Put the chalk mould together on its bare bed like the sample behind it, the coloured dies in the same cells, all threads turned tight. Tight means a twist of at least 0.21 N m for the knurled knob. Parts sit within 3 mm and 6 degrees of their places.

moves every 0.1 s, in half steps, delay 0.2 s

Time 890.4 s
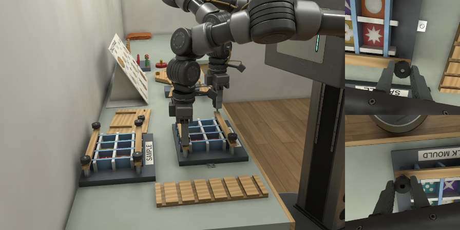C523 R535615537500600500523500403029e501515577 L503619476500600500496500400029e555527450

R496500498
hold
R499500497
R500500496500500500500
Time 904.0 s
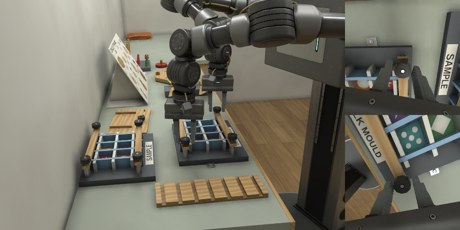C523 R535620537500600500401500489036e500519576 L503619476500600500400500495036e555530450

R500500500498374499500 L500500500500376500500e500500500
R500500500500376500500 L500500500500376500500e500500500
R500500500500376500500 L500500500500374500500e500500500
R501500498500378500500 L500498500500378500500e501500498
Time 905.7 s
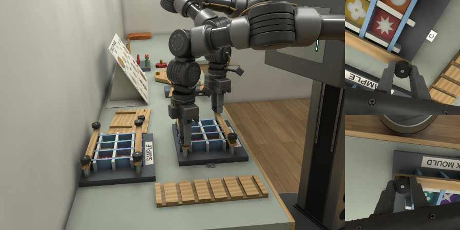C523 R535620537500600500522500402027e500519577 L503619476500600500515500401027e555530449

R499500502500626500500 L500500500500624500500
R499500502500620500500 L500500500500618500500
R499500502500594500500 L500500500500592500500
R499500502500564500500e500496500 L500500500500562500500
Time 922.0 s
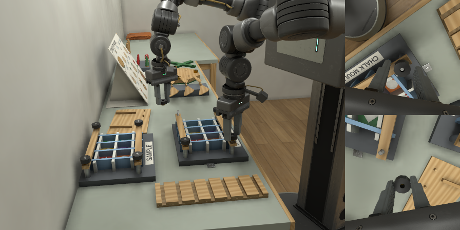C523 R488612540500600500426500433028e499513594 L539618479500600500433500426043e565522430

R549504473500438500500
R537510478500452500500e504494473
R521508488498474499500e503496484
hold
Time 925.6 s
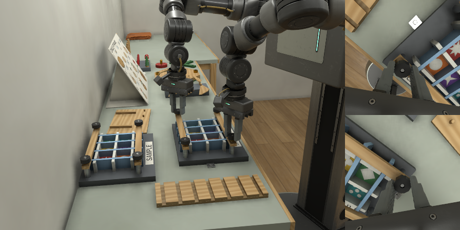C523 R499619534500600500432500573028e497525589 L540619479500600500455500589029e565515434

R496502500499626502500e500496500 L500502500500616500500
R496502500499628502500 L500502500500616500500
R496502500499628502500e500502500 L500502500500616500500
R496502500500630500500e501496498 L500500500500616500500e501478516
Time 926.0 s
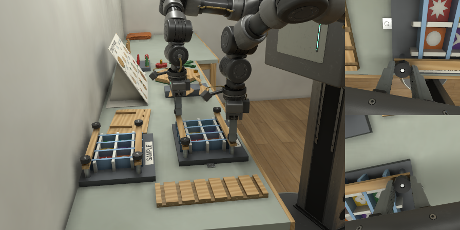C523 R499619534500600500511500599028e497526590 L540619479500600500532500595029e564512436

R495502502500628500500 L500500500500616500500
R496502503500626500500e499506502 L500500500500616500500
R496502503502628501500e501496498 L500502500500616500500e499498502
R496502503502628501500 L500502500500616500500e500506496
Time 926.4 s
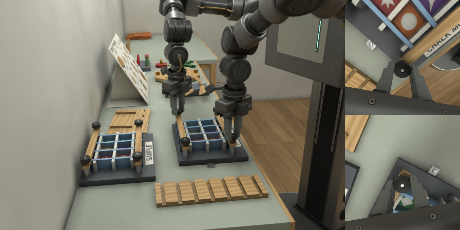C523 R499619534500600500583500556028e497526590 L540619479500600500590500543029e564508439

R496502503502628501500e498506504 L502502501500616500500
R496502503500628500500e502496496 L502502501500616500500
R498502504500628500500 L502502501500618500500
R498502504502624501500 L502502501500614500500
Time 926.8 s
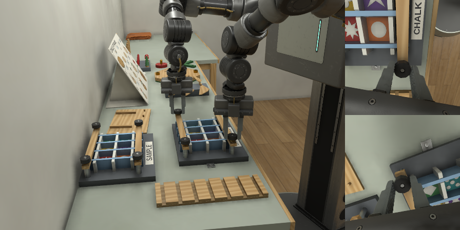C523 R498619534500600500596500473028e497526590 L540619479500600500594500466029e564508440

R498502504500596500500e498512504 L502502501500588500500
R499502502500564500510 L502500501500558500510
R499502502500530500508 L502500501500528500507
R499502502500512500500
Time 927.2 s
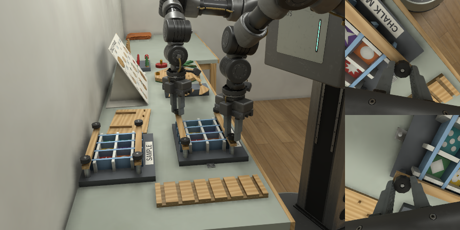C523 R498619534500600500559500419028e497527590 L540619479500600500556500417029e564505442

hold
R500500500500492500500 L500500500500492500500
R500500500500452500500 L500500500500452500500
R500500500500408500500 L498500499500406500500
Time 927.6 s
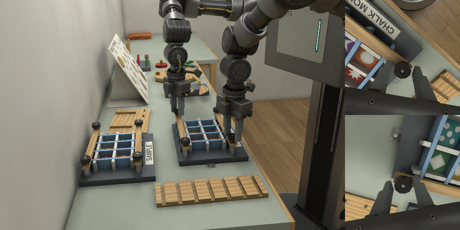C523 R498619534500600500556500417036e496527590 L540619479500600500554500416038e564505442

R500498500502382501500e504478491 L498500499502380501500e502516483
R500500500502376501500 L500500500500376500500
R500500500500374500500 L502500501500376500500
R502500501500374500500e504478495 L500500500500372500500
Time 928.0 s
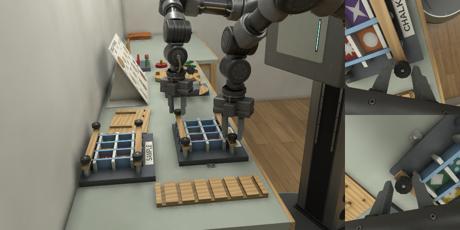C523 R498619534500600501597500474036e497524589 L540619479500600500596500472036e564508439

R502500501500374500500 L500500500500372500500
R501498498500374500500 L500500500500374500500e500514491
R501500498500372500500 L500500500500374500500
R500500500500372500500e507476490 L500500500500372500500
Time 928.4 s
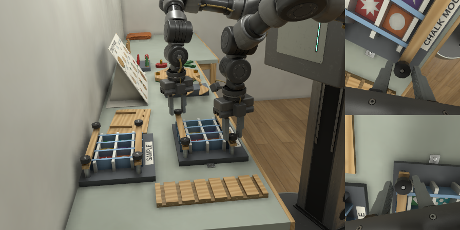C523 R498619534500600500583500556036e498521588 L540619479500600500584500555036e564512436

R500500500500374500500 L500500500500374500500
R500498500500376500500 L500500500500374500500
R500498500500376500500 L500500500500374500500e499514493
R500500500500376500500e500496500 L500500500500376500500
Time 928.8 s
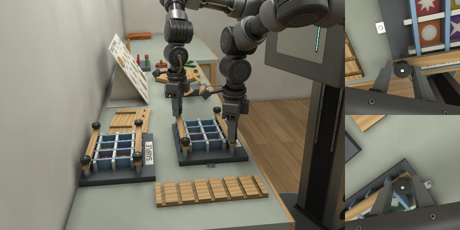C523 R498619534500600500510500600036e499516586 L540619479500600500511500599036e565516434

R500500500500374500500 L500500500498374499500
R500500500500374500500 L502500501500372500500
R500500500500374500500e500498504 L500500500500374500500
R500500500500374500500 L503500499500374500500
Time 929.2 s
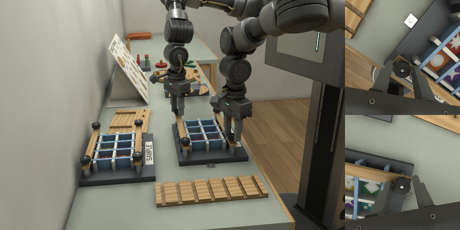C523 R498620534500600500431500572036e500515585 L540619479500600500432500573036e565519432

R500500500500374500500e497508505 L500500500500374500500e500514496
R500498500500374500500 L499500502500374500500
R500500500500374500500 L499500502500374500500
R500500500500376500500e499502502 L502500501501376498500
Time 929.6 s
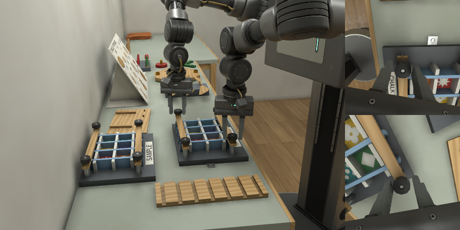C523 R498619534500600500400500494036e499515585 L540619479500600500400500495036e565523430

R501500498500374500500 L501500498500374500500e500510496
R502500501500376500500 L501500498500374500500e499488506
R499500502500374500500 L499500502500374500500
R502500501500378500500 L502500501500378500500
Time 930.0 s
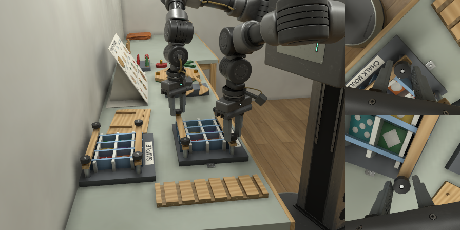C523 R498620534500600500439500421036e500514585 L540619479500600500438500421036e565524430

R500498500500408500500 L500500500500408500500e501510494
R500498500501438498481 L501500498500438500482
R500500500501470498500 L500498500500470500500
R502502501500490500500
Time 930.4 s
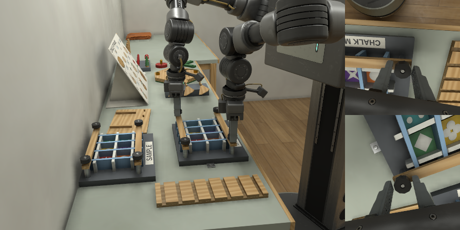C523 R498619534500600500501500400036e501511583 L540619479500600500500500400036e565525430

hold
hold
hold
R500500500500548500500 L500500500500548500500
R500500500500596500500 L500500500500596500500e500486504
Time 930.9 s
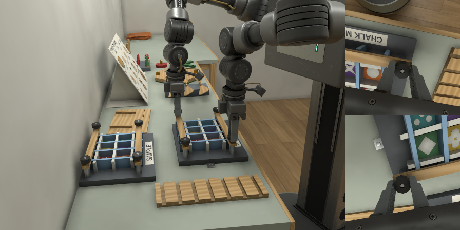C523 R498619534500600500505500400027e501511583 L540619479500600500504500400027e565526430

R500500500500624500500 L500500500500624500500
R500500500500624500500 L500500500500626500500
R500500500500626500500 L499500502500628500500e499482506
R500500500500626500500 L499500502500626500500
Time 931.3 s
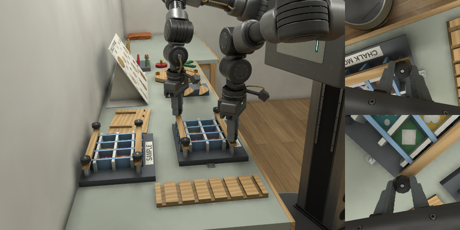C523 R498619534500600500437500422027e500515586 L540619479500600500436500423027e565523430

R498500499500628500500 L499500502500626500500e498478513
R498500499500626500500 L501500503500626500500
R498500499500626500500e496516503 L501500503500626500500
R498500499500626500500 L501500503500628500500
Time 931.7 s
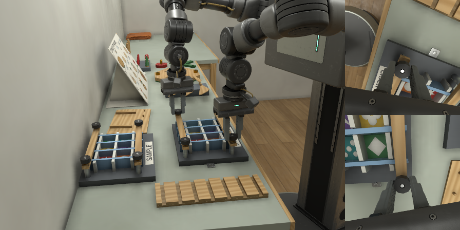C523 R498619534500600500400500497027e498520588 L540619479500600500400500498027e565519432

R496500498500624500500 L501500503500626500500e498480513
R496500498500626500500 L502500501500628500500
R496500498500626500500 L502500501500626500500
R496500500500626500500e497516505 L502500501500626500500e499478515
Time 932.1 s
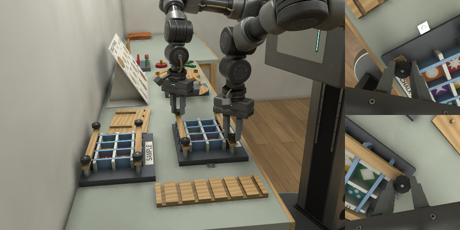C523 R499619534500600500432500574027e497523589 L540619479500600500434500575027e564516434

R496500500500626500500 L502500501500628500500
R496500500500626500500e499504502 L502500501500628500500
R495500502500626500500e501496498 L502500501500628500500
R495500502499624502500 L502500501500624500500
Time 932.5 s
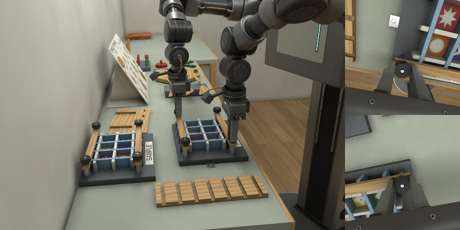C523 R499620534500600500512500599027e497526589 L540619479500600500515500599027e564512437

R495500502499626502500e500504500 L502500501500626500500
R495500502500626500500e501498498 L502500501500626500500
R496500503500626500500 L502500501500626500500e501498498
R496500503500626500500e500502500 L502500501500626500500
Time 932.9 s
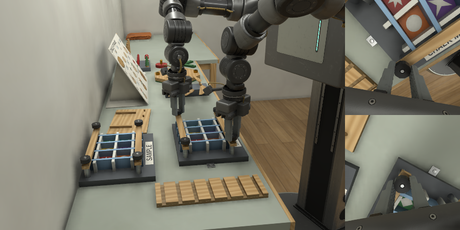C523 R499620534500600500583500556027e497526589 L540619479500600500585500553027e564509439

R496500503502624501500e501494498 L500500500500624500500
R496500503502626501500 L500500500500626500500e501502498
R498500504502626501500e498508504 L500500500500626500500
R498500504500620500500 L500500500500622500500e501500498
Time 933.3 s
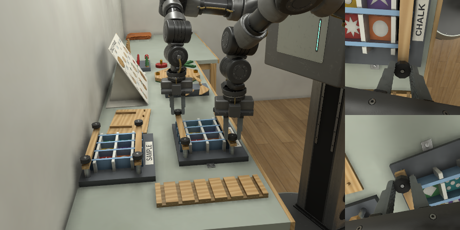C523 R498620534500600500596500474027e497526589 L540619479500600500595500470027e564508440

R498500504500594500500 L500500500500594500500
R498500504500562500510e502496496 L500500500500560500510
R499500502500530500509 L500500500500530500509
R502500501
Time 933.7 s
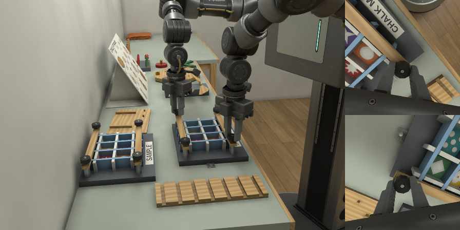C523 R498620534500600500560500420032e496528590 L540619479500600500557500418027e564508440

hold
R500500500500492500500 L500500500500490500500
R500500500500450500500 L500500500500450500500
R500500500500404500500 L500500500500404500500
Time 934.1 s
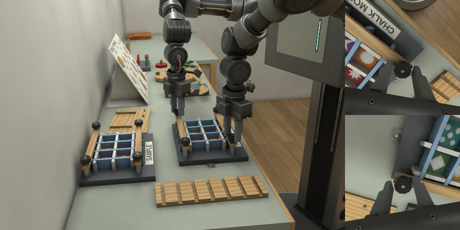C523 R498620534500600500557500418036e496527590 L540619479500600500554500416036e564508440

R500500500502374501500e504478493 L500500500500376500500
R500500500502368501500 L501500498500368500500
R500498500500370500500e505474489 L501500498500370500500e501514489
R500500500500370500500 L502498501500370500500
